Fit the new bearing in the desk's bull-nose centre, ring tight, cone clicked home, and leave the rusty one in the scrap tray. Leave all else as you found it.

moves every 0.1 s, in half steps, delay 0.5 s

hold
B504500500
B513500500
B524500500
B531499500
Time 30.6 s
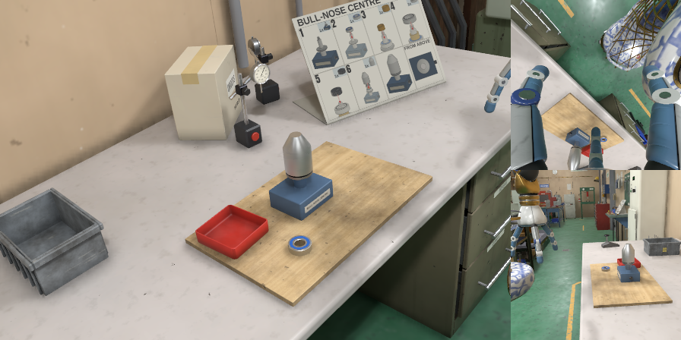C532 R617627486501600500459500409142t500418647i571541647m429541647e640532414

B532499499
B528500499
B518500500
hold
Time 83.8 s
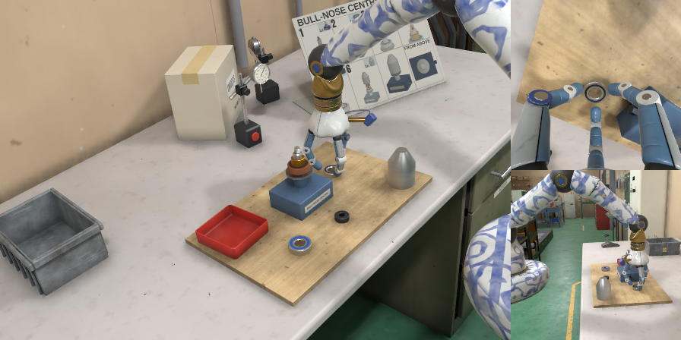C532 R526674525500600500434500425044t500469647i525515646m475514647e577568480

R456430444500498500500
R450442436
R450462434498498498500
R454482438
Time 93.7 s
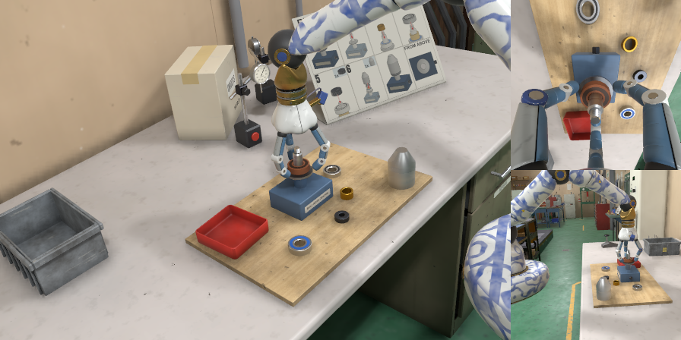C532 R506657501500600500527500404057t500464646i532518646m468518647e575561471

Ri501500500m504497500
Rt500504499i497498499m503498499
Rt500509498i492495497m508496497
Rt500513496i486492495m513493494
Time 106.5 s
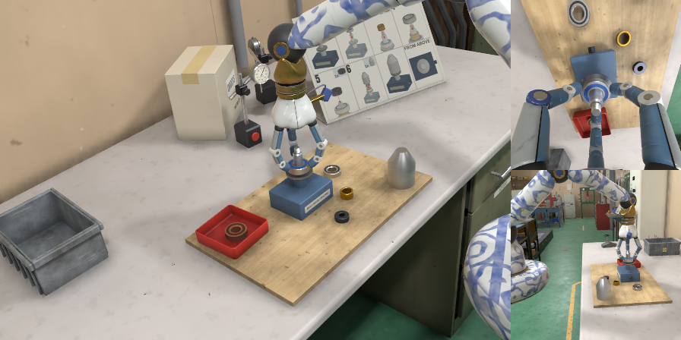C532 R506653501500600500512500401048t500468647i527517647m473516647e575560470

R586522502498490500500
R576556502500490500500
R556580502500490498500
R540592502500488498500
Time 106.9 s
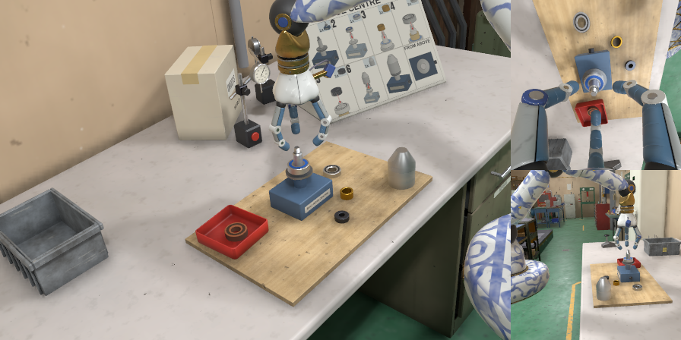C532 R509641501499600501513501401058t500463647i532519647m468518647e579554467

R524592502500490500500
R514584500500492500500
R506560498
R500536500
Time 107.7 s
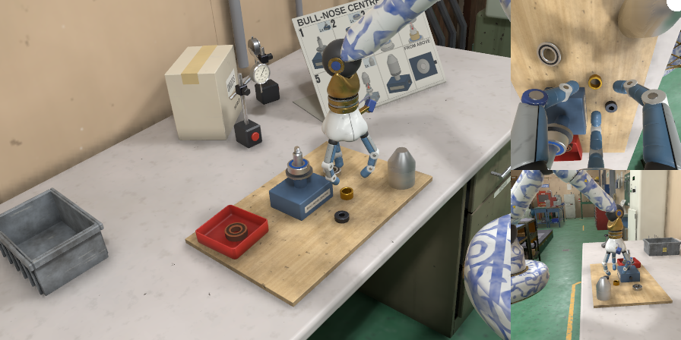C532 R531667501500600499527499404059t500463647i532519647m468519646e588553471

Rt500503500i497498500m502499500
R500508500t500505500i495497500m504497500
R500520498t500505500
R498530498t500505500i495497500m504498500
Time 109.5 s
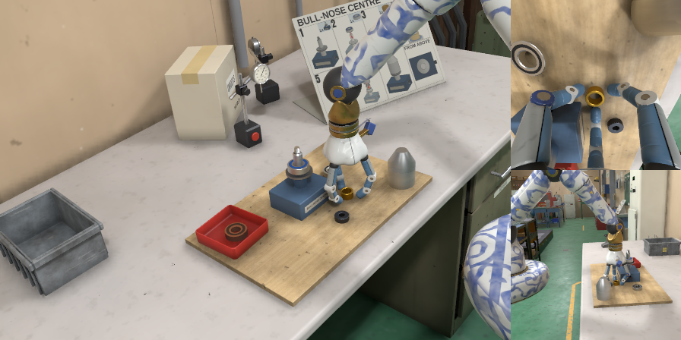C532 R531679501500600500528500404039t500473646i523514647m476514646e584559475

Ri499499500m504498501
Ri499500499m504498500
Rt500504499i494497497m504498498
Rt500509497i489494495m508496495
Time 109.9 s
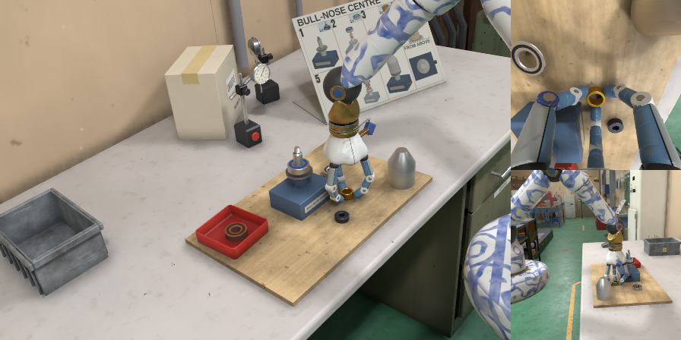C532 R531679501500600500528500404028t500479647i519511647m479512646e584559475

Rt500512495i484491492m512493493
R500498500t500511495i484491492m513493493
R500486500
R500468500t500510496
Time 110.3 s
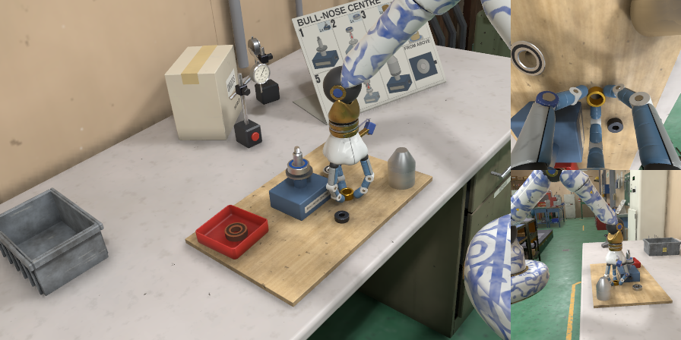C532 R531679501500600500528500404027t500478647i519511647m482510647e584559475

R500442500500502500500
R498418500
R494402500500504500500
R488396500500506500500
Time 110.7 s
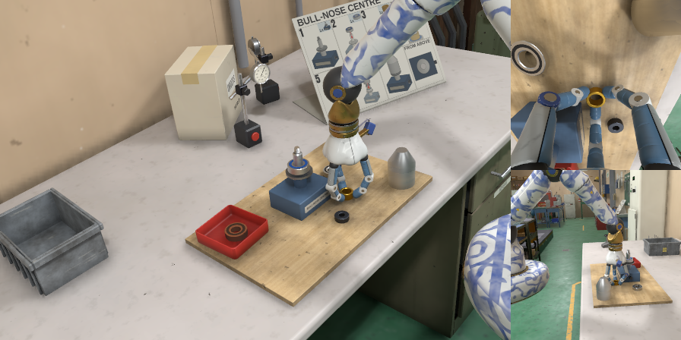C532 R531678501500600500528500404023t500481646i517510647m483509646e584559475

R486392498498506500500
R482392498498504500500
R478394500498504500500
R472396500500506500500
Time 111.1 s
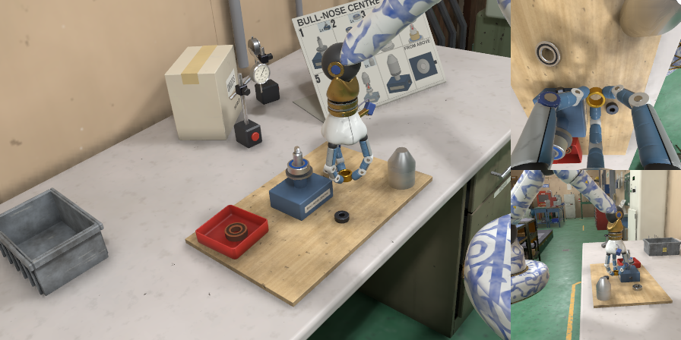C532 R531664501500600500526500404023t500481646i516510647m483509646e588553471

R466396500500506498500m513495494
R462400498498506498500
R454414500498506500500
R448434498500506500500
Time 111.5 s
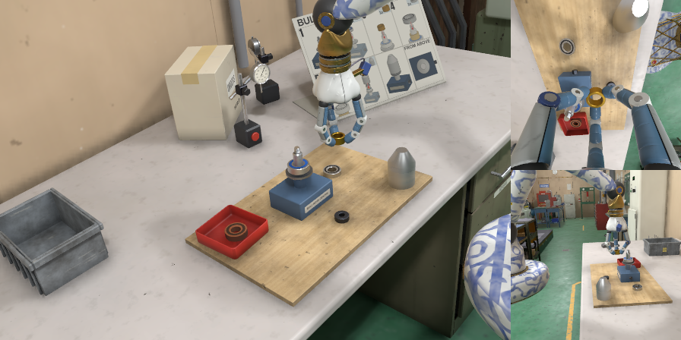C532 R527641501499600500522500403023t500481646i516510647m483509646e592546463

R446480498
R452528500500504500500
R464568502
R478592500500504500500
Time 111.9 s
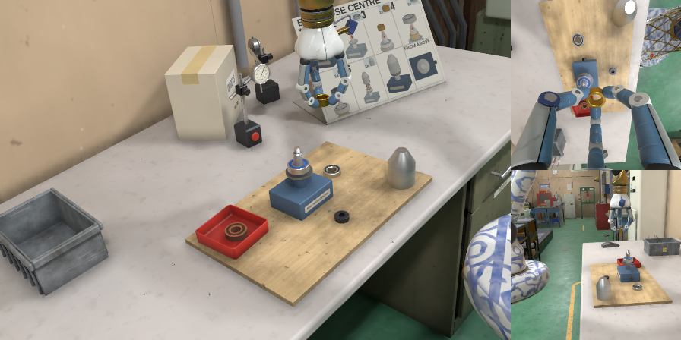C532 R520618501500600500518500402023t500481646i516510647m483509646e590545459

R488598500500506502500
R492590500500504502500
R498564500
R500540500e500510514
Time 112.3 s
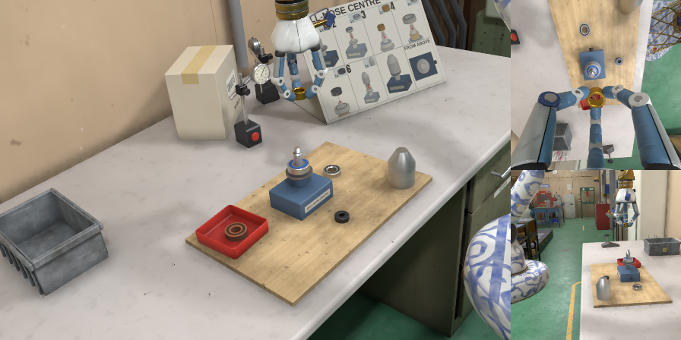C532 R509618501500600500514500401023t500481646i516510647m483510646e582550462

R500518500
R500504502500502500500
hold
hold
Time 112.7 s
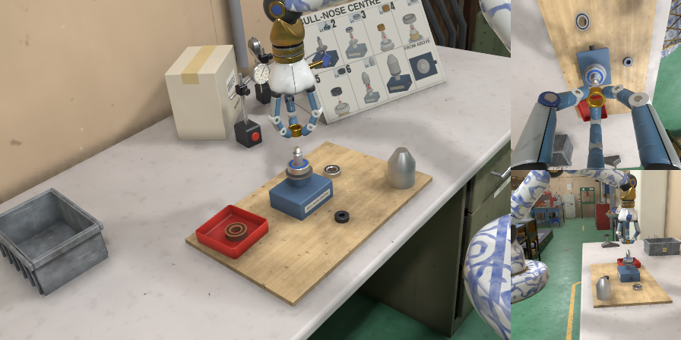C532 R507638500500600500512500401023t500481646i516510647m483510646e578554466

R500506500
R500516500
R500526502
R500532502
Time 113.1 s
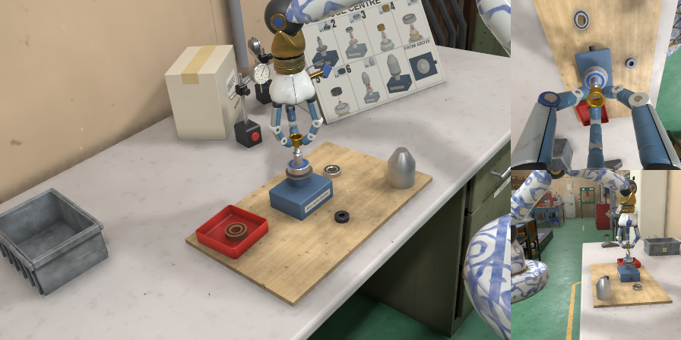C532 R507641501500600500511500401023t500481646i516510647m483510646e578556468

R500538500
R500536500
R502528500
R500520500
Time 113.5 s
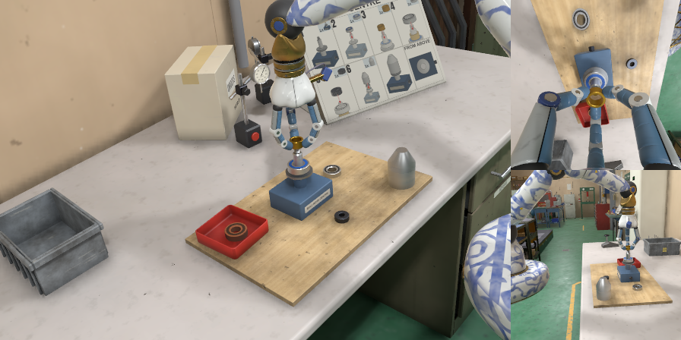C532 R507644501500600500511500401023t500481646i516510647m483510646e577556468

hold
R500502500
hold
hold
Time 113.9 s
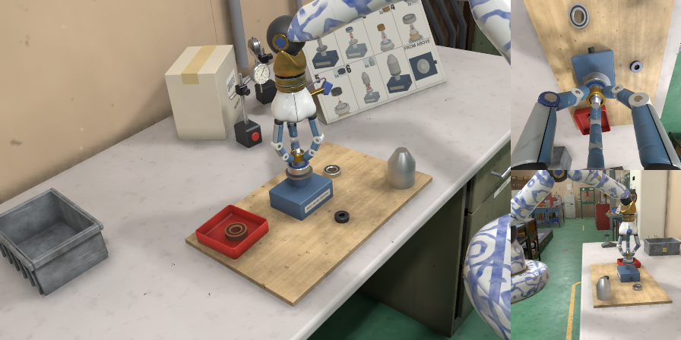C532 R507652501500600500511500401023t500481646i516510647m483510646e576559470

Rt500508497i488494494m510497496
Rt500503499i496498498m503499499
Rt500499500i501500500m499500500
R500496500t500499500i501500500m499500500
R500486500t500498500i501500500m499501500
R500474500t500498500i502501500m498501500
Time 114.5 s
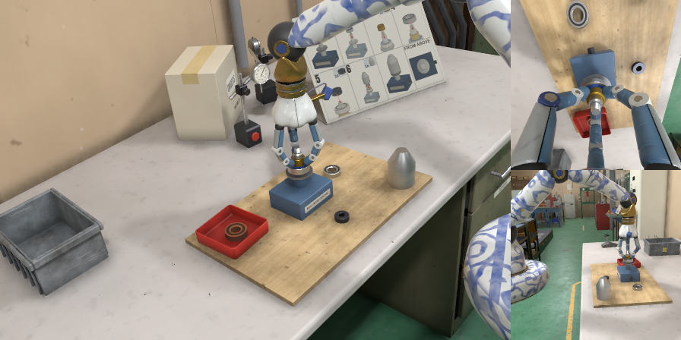C532 R507654501500600500511500401023t500481646i516510647m483510646e575560471

R502456500t500494500i506503500m495503500
R504444502t500489500i510506500m491506500
R514444514500510500500t500489500i510506500m491506500
R526456532500522500500
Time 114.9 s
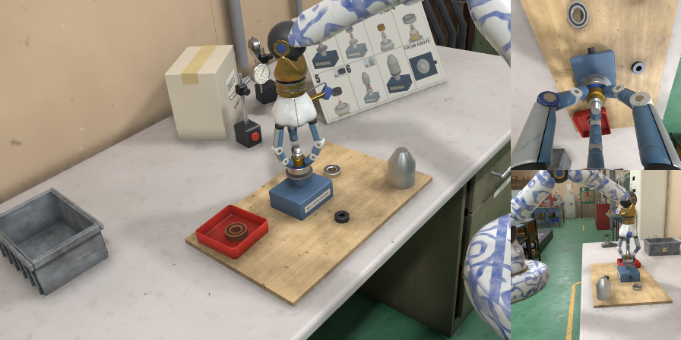C532 R506653501500600500511500401027t500479646i518511647m481510646e576560471

R542484554500534500500
R552514568500542500500m498501500
R552540570500548500500t500499500
R548562564500552500500
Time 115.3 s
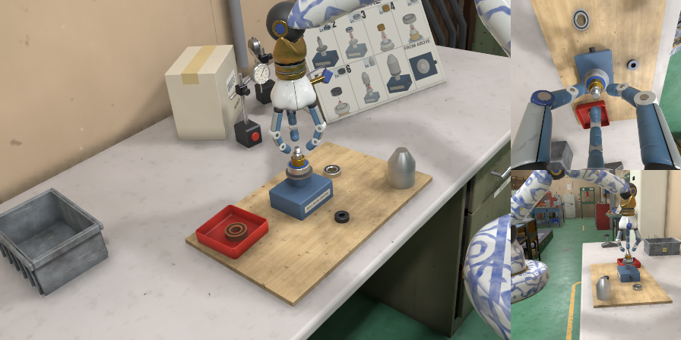C532 R507643501500600500510500401042t500470647i525515647m475514646e577557469

R540578552500552500500
R530586538500550500500
R520586526500544500500
R512580516500534500500
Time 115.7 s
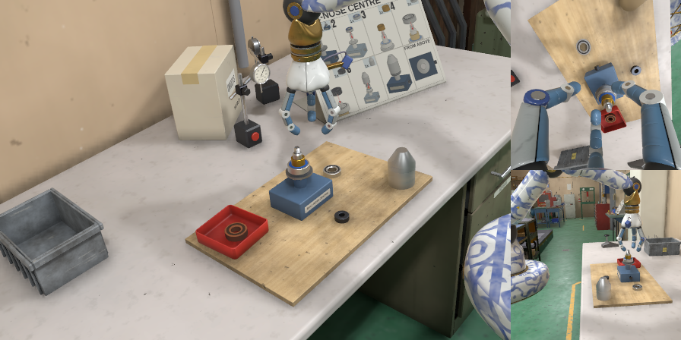C532 R517642514500600500482500402053t500466646i530518647m470517646e582555470

R506558508502522500500
R500534502502512500500
R500516498
R500506500500502500500
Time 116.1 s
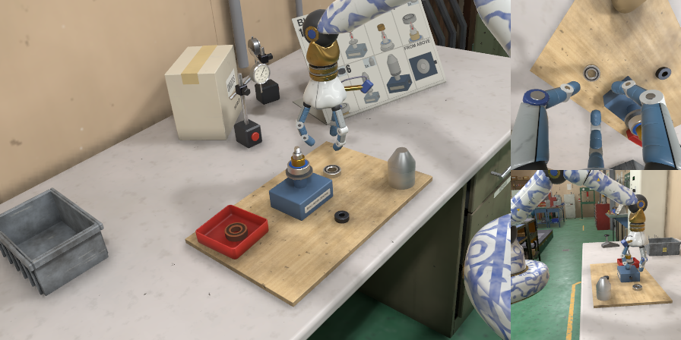C532 R525659524500600500446500416054t500465647i530518647m470517646e582561476

hold
R500498500
hold
hold
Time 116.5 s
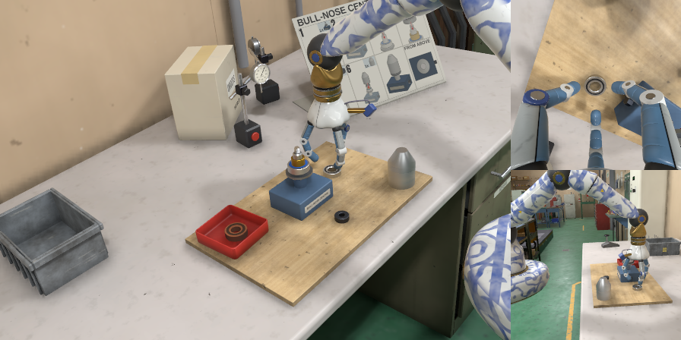C532 R526671525500600500434500425054t500465647i530518647m470518646e579566479

R502508500
R502518500
R500528500
R500530500
R502526498
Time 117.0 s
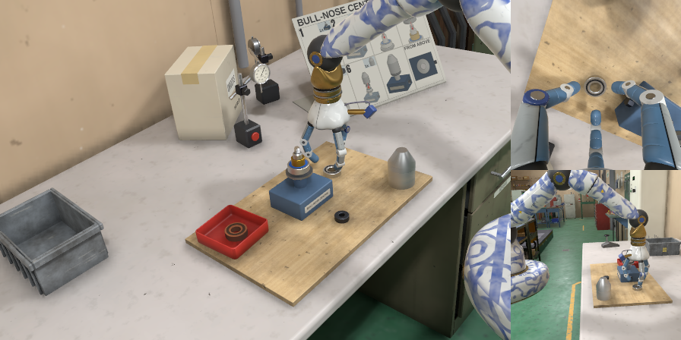C532 R526671525500600500434500425054t500465647i530518647m470518646e579566479

R500518500
hold
R500502500
hold
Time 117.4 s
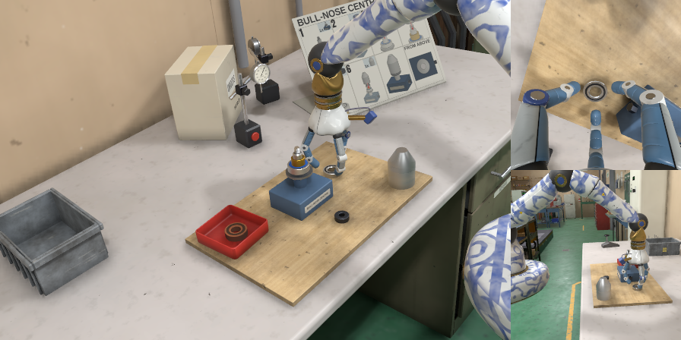C532 R526676525500600500434500425054t500465647i530518647m470518646e578568480

hold
Rt500503500i497498500m502499500
Rt500505500i495497500m504498500
hold
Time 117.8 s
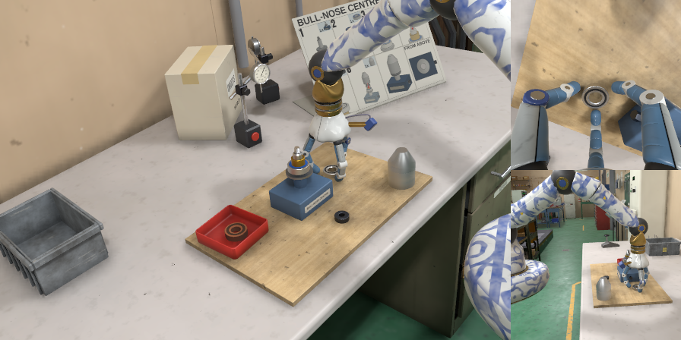C532 R526679525500600500434500425054t500465647i530518647m470518646e577570481

Rt500505500i495497499m504498500
Rt500505500i495497500m504498500
Rt500505500i495497500m504498500
Rt500499500i496497500m504498500
Rt500502499i497498499m502499499
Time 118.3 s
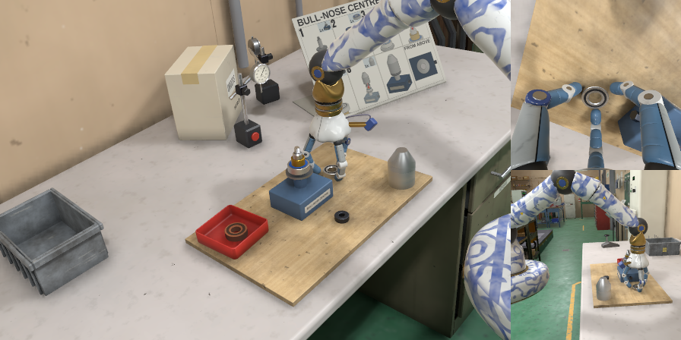C532 R526679525500600500434500425048t500468646i527516647m472516646e577570481

Rt500507497i492495496m507496497
Rt500512496i487493494m512493495
R500498500t500512496i486492493m513492494
R500486500i487492494
R500470498500496500500
